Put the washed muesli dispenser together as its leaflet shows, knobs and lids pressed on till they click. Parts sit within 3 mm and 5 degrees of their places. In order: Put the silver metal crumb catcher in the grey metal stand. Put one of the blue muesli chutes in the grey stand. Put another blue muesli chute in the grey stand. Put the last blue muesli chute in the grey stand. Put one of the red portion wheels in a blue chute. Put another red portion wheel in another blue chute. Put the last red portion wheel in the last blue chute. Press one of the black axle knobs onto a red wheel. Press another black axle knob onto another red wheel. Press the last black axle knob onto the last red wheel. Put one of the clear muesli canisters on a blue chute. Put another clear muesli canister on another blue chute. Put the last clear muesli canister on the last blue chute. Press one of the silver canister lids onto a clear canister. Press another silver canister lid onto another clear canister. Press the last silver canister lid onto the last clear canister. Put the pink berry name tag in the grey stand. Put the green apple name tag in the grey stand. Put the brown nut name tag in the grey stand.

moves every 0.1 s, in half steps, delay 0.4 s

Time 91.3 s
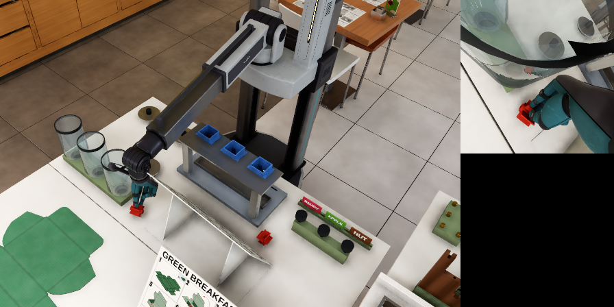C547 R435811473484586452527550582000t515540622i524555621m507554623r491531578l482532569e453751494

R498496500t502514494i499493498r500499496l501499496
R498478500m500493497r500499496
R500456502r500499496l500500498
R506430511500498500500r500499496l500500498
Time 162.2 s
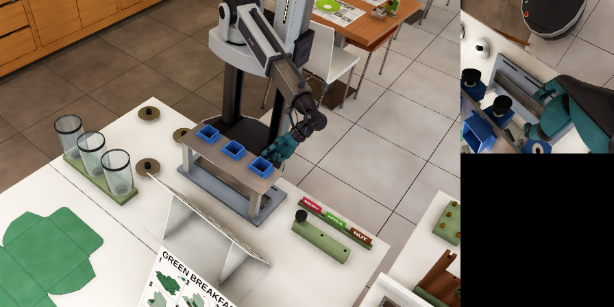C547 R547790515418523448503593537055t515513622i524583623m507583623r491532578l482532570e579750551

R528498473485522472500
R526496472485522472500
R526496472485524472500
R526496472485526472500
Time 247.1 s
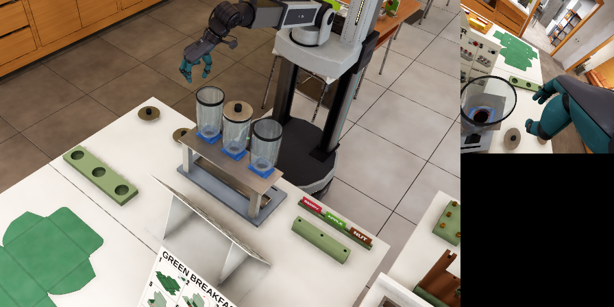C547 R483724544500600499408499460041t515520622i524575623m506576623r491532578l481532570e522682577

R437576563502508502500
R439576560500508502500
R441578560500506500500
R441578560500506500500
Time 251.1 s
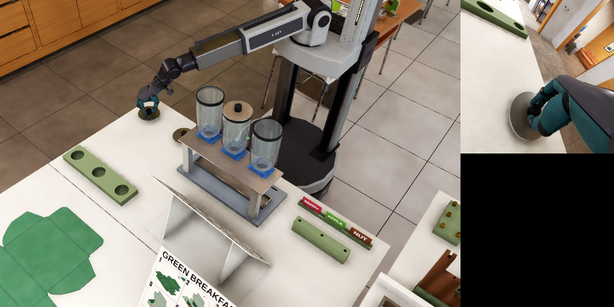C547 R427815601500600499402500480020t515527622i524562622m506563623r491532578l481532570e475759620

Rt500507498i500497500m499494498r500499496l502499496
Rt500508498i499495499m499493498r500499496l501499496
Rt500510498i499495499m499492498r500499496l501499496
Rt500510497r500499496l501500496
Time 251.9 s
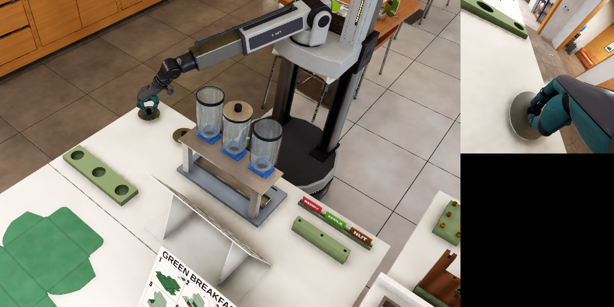C547 R427815601500600499402500480017t515530622i523562623m506562623r492530573l483530564e475760620

R514406484500496500500m500493497r500500496l500501499
R526396474500496500500t501513496i499495499m500492497l500501499
R533398464500494500500t501514496i499494499r500500497
R540404457500494498500t501515495m500491497r500500497
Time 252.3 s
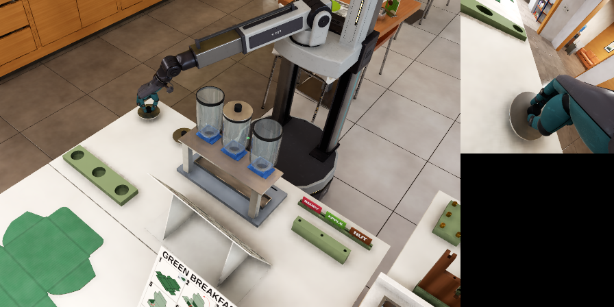C547 R427811601500600499402500480017t515530622i523562623m506562623r492528568l484530559e476756620

R543406453500492498500
R544408448500492498500
R546408446498492498500
R546412446498494498500
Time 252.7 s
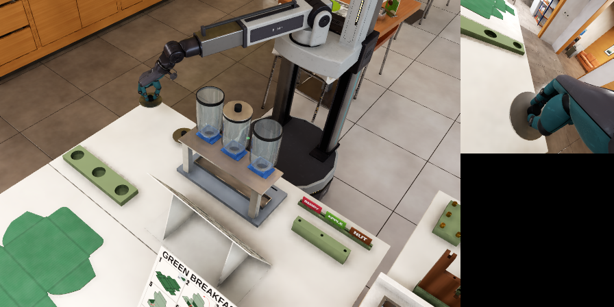C547 R432790596500600499403500477017t515530622i523561623m506562623r492528565l483531557e481738617

R546412446498492498500
R546412448500492498500
R546410448500492498500
R546412446498492498500
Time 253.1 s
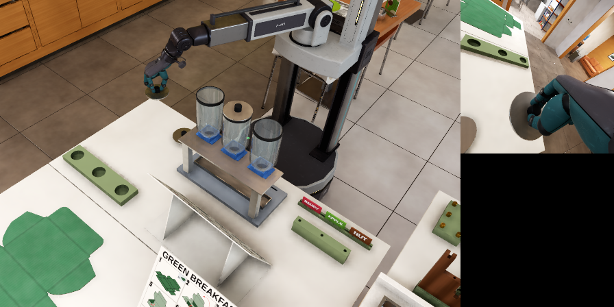C547 R442770586501600499404500472017t515530622i523561623m507562623r492528564l483531557e488721610

R546412444498492498500
R548414444500492498500
R550414443500492500500
R553418441500492500500
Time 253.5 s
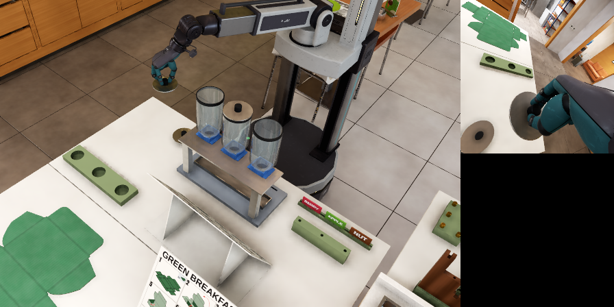C547 R451754576501600498405501468017t515530622i523561623m507562623r492528564l483531557e496705602

R555424439500492498500
R558432432498492498500
R561440427498492500500
R569454424500490500500
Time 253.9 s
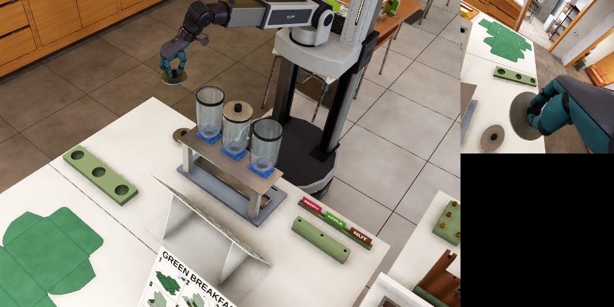C547 R462733563502600498408501462017t515530622i523561623m507562623r492528564l483531557e504690593

R573468422502490500500
R572488418502490502500
R568506418500490502500
R551524439500492500500
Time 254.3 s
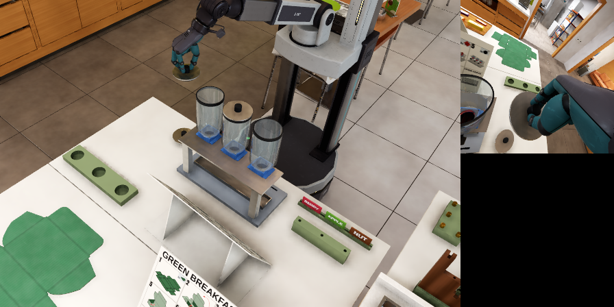C547 R475718549501600497410500457017t515530622i523561623m507562623r492528564l483531557e514677582

R534530462500494500500
R514522484
R501508496
hold
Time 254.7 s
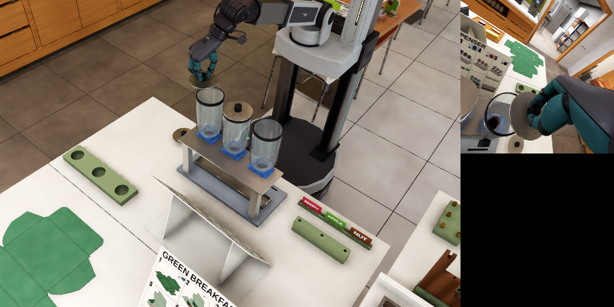C547 R488715534500600499413500451017t515530622i523561623m507562623r492528564l483531557e526674568

R498500500
hold
hold
hold
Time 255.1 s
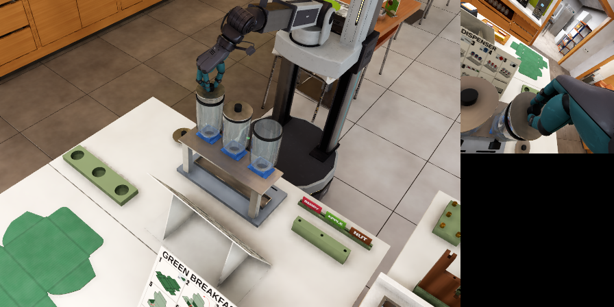C547 R495719527500600499415500448017t515530622i523561623m507562623r492528564l483531557e530678564

R496500501
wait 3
R500506502t500515495i500495499m499490495
R502514502500502502500
R502518500
R500518498
R498518500
R498516500
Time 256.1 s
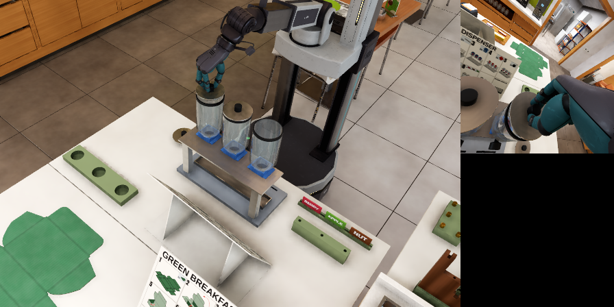C547 R495720527500600499415500448017t515530622i523561623m507562623r492528564l483531557e529678564

hold
hold
hold
Rt501507498i499498500m500495498r500500499
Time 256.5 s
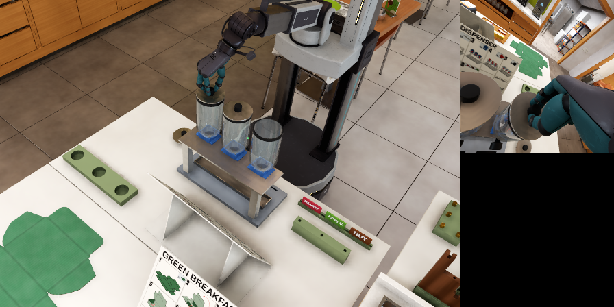C547 R495724527499600499414499449016t514530622i524561623m506561623r492528564l483531557e530682564

Rt501500500i500501500m500501500r500500499l499500500
R498502500t500499500r499500500l500500499
Rr499500500l501500500
Rt500499500i500501500m500501500r500500501l501500500
Rt500499500r501500500
R498498500t500495500i500506500m500505500r500500501l500500501
R498494500t500491500i500511501m500510500r500501506l500500506
R498486500t501491500i500512500m500510500l500500510
R498478500t501496500i500508500m500506500l500500506
R498472500t501500500i500504499r499501503l500500505
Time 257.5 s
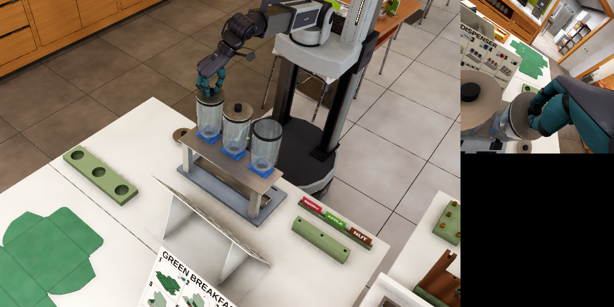C547 R495725527499600499414499449020t514528622i524563623m506564623r492528565l483531556e530683564

R498472500i500501499r499501503l500500505
R498482500r499501503
Ri500499499r500501503l500501502
Rr500501503l500501502
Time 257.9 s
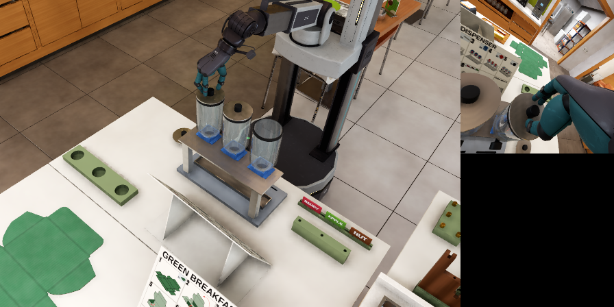C547 R495723527499600499414499449039t514520622i524574624m506574623r492529571l483531563e530680564

hold
R496498503t500499500m500501500l500501502
R488492516500502500500l500501502
R475490536500504500500i500501500
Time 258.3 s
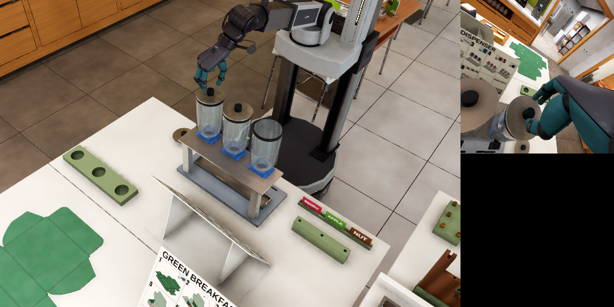C547 R495718527499600499414499449040t515520622i524576623m506575623r491530575l482531568e530677564

R461504561500508500500
R451522577500512500500
R454546578500512500500
R458568569500512500500
R466584556502512500500
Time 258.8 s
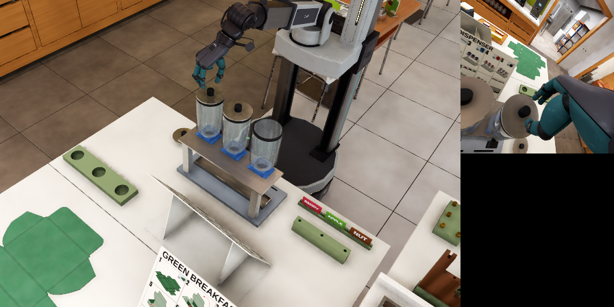C547 R493717530499600499413499450041t515520622i524575623m506576623r491531578l482532570e529676567

R471594547502512500500
R476598538500510500500
R477600534500510500500
R476600530500510500500
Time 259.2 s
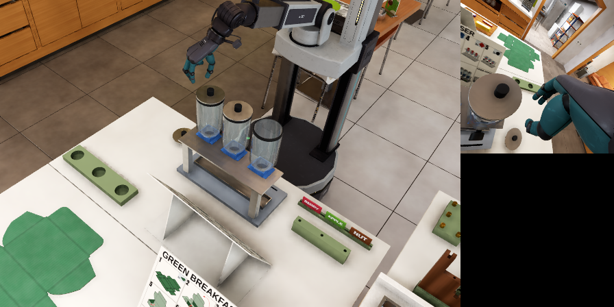C547 R484725545499600499410499457041t515520622i524576623m506576623r491531578l482532570e523684579

R478600528500510500500
R478600528500508500500
R476600528502508500500
R476602528502510500500
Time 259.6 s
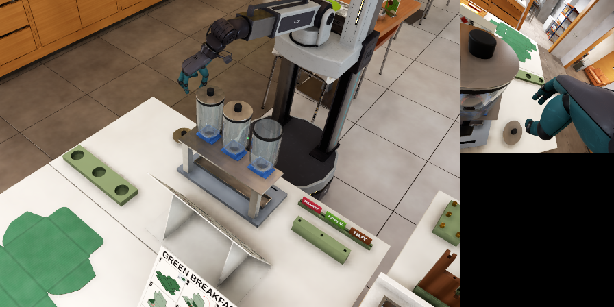C547 R479746554500600499407499464041t515520622i524576623m506576623r491531578l482532570e520701586

R476600528500510500500
R478600526500508500500
R479600524500508500500
R481604521500508500500
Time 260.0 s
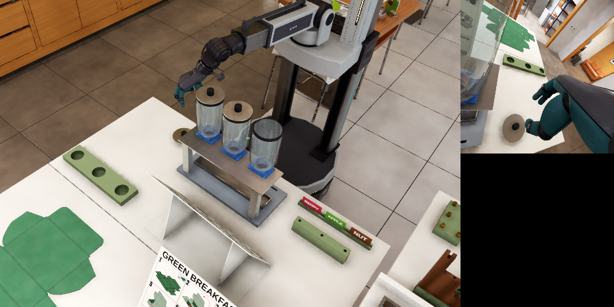C547 R475767560500600499404500470041t515520622i524576623m506576623r491531578l482532570e517719590

R484600517500508500500
R491586509
R494564503
R498532500
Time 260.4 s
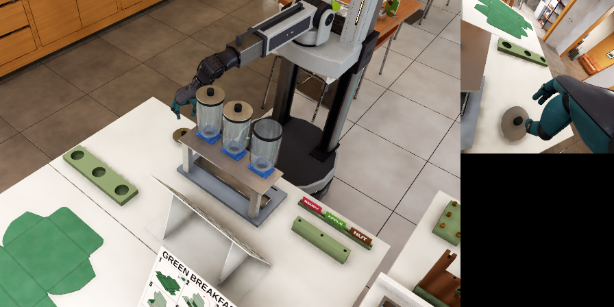C547 R471786565500600499403500476041t515520622i524576623m506576623r491531578l482532570e514737593

hold
R500500500
hold
R498502500500502500500t500502500i500499500m500498500
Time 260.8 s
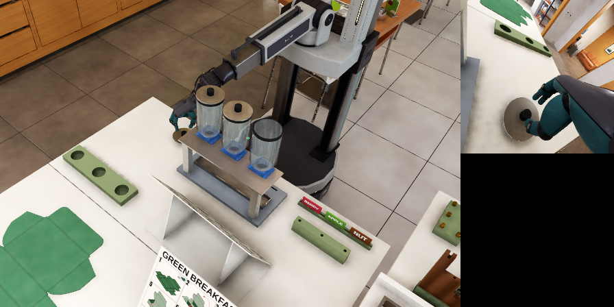C547 R468807568500600499402500480041t515520622i524576623m506576623r491531578l482532570e512752594

R498514500t500505500i500495500m500494500
R500526498t500505500
R500532498t500505500i500495500m500494500
R498532500t500504500i500495500m500494500
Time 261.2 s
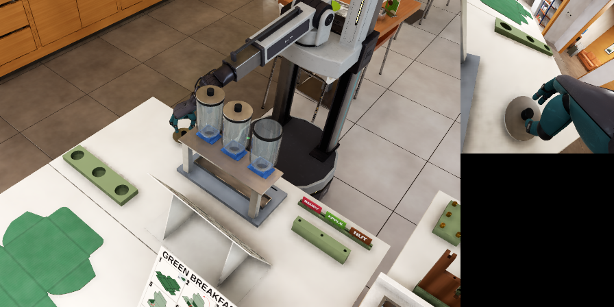C547 R468808568500600499402500480041t515520622i524576623m506576623r491531578l482532570e512753594

R498522500t500504500i500495500m500494500
Rt500504500i500495500m500494500
Rt500499500i500495500m500494500
Ri500495500m500494500
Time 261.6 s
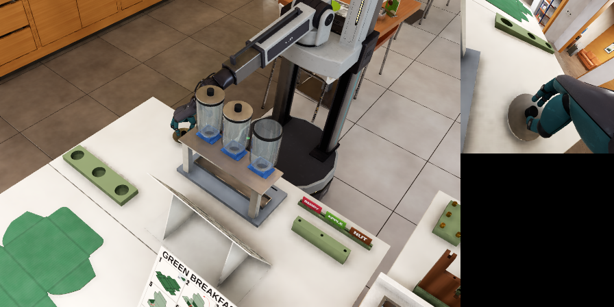C547 R468814568500600499402500481029t515525622i524570623m506569623r491531578l482532570e512757593

Ri500495499m500500499
Ri500495499m500501499
hold
Rt500503500i499503501m500499500
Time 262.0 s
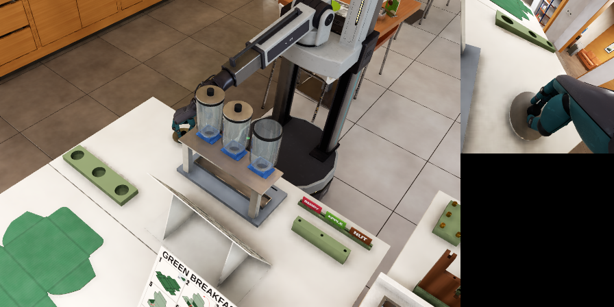C547 R468815568500600499402500481021t515527622i524564623m506562624r491531578l482532570e512759593

Rt500508498i499501500m500497499r500500499l501500499
Rt500509498m500496499r500499496l502499496
hold
Rt501507498i500497499m500495498r500499496l502499496
Rt501508497i499496499m500494497r500499496l501499496
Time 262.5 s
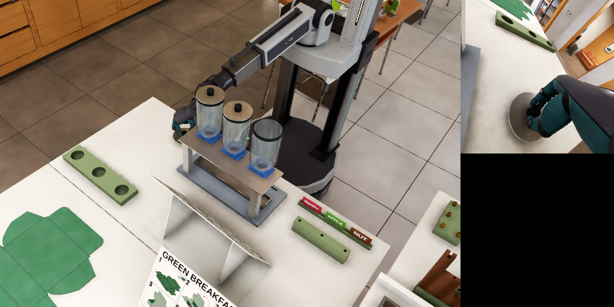C547 R468815568500600499402500481021t515526622i524560622m506562623r491531578l482532570e512759593

Rt501509497r500499496l501499496
Rt500510497i499496499m499494498r500499496l501500496
Rt500511497r500499496l501500497
Rr500499496l501500497
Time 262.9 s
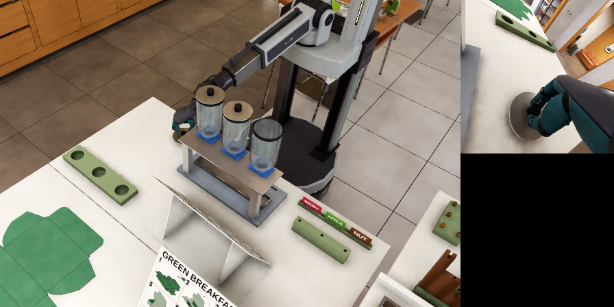C547 R468815568500600499402500481018t515529622i524561622m506561623r492530574l483531565e512759593

Rm500494497r500499496
Rr500499496l500500498
Rr500500496l500501499
hold
R500496500
R500478500r500500497l500501500
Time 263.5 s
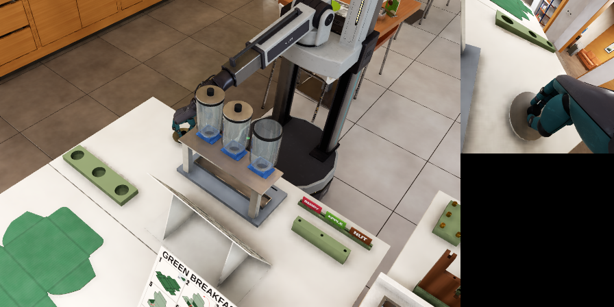C547 R468815568500600499402500481017t515529621i523561622m506561623r492529569l484530559e512759593

R500456500
R508428501
R518408499500498500500
R534400497502496500500t500513496i499494499m500492497
R544402495502496500500
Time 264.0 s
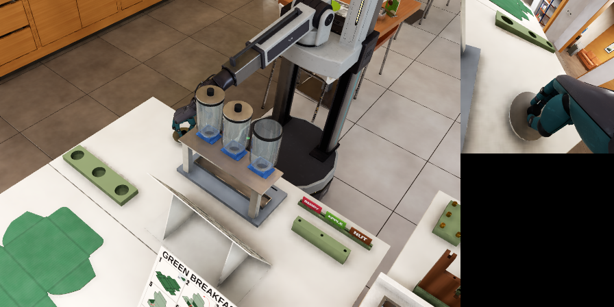C547 R468814568500600499402500481017t515529621i523561622m506561622r492529565l483531557e512758594

R554404493500494500500
R559408489500494500500t500514496
R562410484500494500500
R562410482502494500500
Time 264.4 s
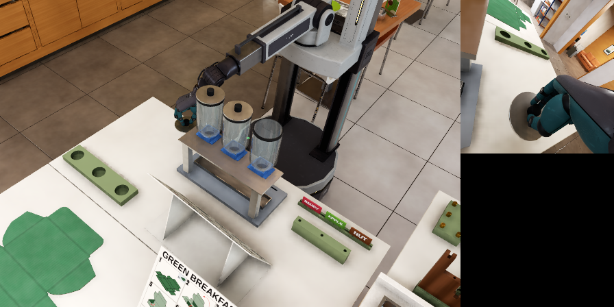C547 R472796568500600500402500480017t515529621i523561622m506561622r492528564l483532557e516743594

R562412480502494500500
R563414476500494500500
R564412471500494500500
R564414470500494498500
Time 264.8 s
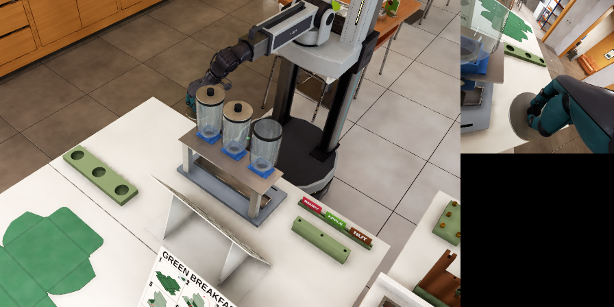C547 R484776566499600500403499476017t515529622i523560622m506561622r492528564l483532557e528726594

R563414466500494498500
R561414464500492500500
R560416458500492500500
R559418454500494500500
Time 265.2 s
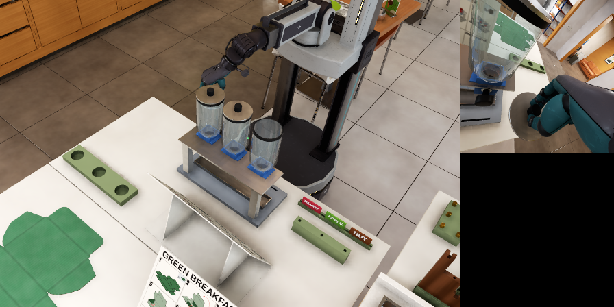C547 R498757561498600500404498472017t515529622i523560622m506561622r492528564l483532557e539712592

R559420448500494498500
R558422442500492498500
R554430435500492498500
R553436427500492500500
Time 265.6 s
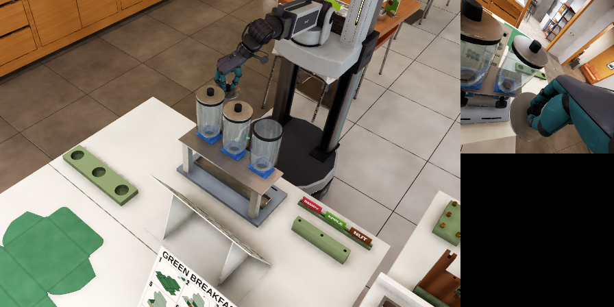C547 R511739554498600500406498467017t515529622i523560622m506561622r492528564l483532557e549697587

R550444417500492500500
R544456410500492498500
R539468403500492498500
R534478395498490498500
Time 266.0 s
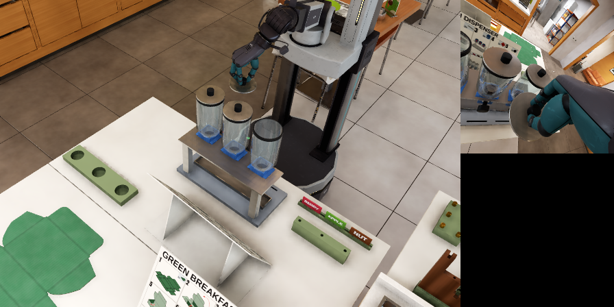C547 R524723542498600500407498462017t515529622i523560622m506561622r492528564l483532557e558683577

R528492394498490498500
R523502393500492498500
R517514394500492498500
R512524399497492496500
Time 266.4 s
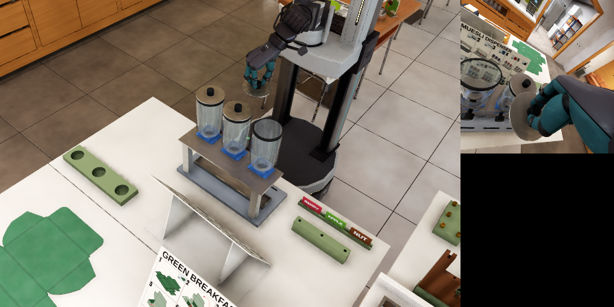C547 R534713523498600500410498457017t515529622i523560622m506561622r492528564l483532557e566674560

R504532424497492496500
R500534451
R499524480498498500500
R497510494
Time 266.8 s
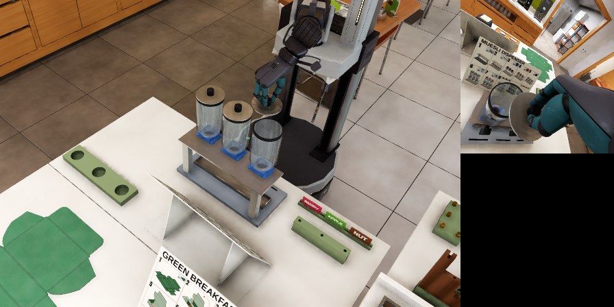C547 R540713501499600501412499452017t515529622i523560622m506561622r492528564l483532557e569672540

hold
hold
hold
hold
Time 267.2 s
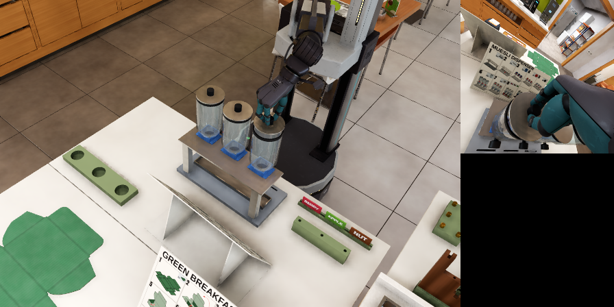C547 R542720489500600500414500449017t515529622i523560622m506561622r492528564l483532557e569677529

R498506500496498499500
R500514500493498497500
R500518500
R498518500t502514496
R498516500
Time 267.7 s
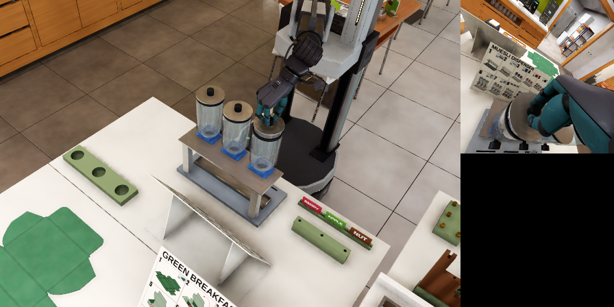C547 R541720489500600499414500449017t515529622i523560622m506561622r492528564l483532557e569677530

R498514500
R498508500
hold
hold
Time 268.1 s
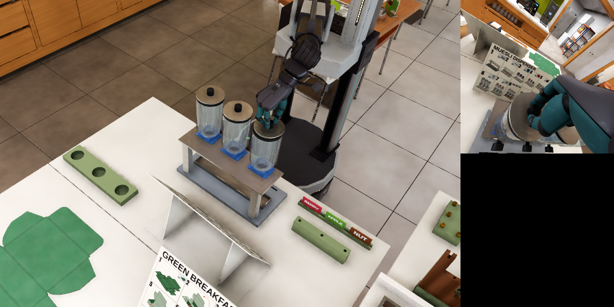C547 R542723489501600497415499448017t515529622i523560622m506561622r492528564l483532557e568681531

R498504500t501507498i500497499m500496498r500500499
Rt500501500i500501500m500501500r500500499
R498502500t500499500r499500500
Rt500499500r499500500
Rt500499500i500501500m500501500r500500499
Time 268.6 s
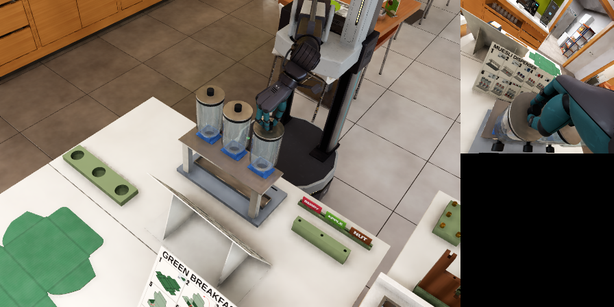C547 R542725489501600497415499448017t515529622i523560622m506560622r492528564l483532557e568682531

Rt500499500m500502500r500500501l500500501
R498498500t500495500i500506500m500506500
R498494500t500491500i500510500m500512500r500500505l500499505
R498486500t500492500i500511500m500511500r500502509l500500505
R496476503t500497500m500506500l500501507
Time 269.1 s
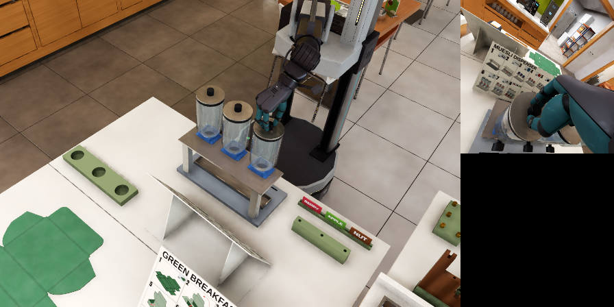C547 R542725489501600497415499448020t515527622i523562623m506562622r492528564l483532557e568682531

R496472503r499502507l500501507
R496472501t500501500r499501505l500501506
R498482500t500501500l500501505
R498492500l500501502
